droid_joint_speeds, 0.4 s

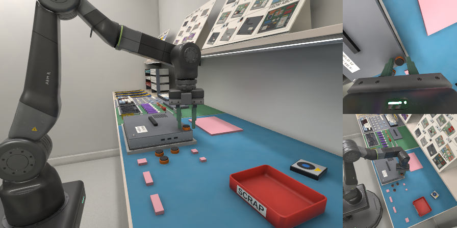R joints -7 26 81 0 73 117, 539 -11 63, 0 0 -100, 94 -35 0, 36. Torso joints 257. Base. Camera 322 -582 256, 27 93 -24, 96 -29 -3

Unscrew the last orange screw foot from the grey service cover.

[0.00, 0.00, 0.00, 0.00, 0.00, -0.19, 0.87, 0.000, 0.000, 0.000, 0.000]
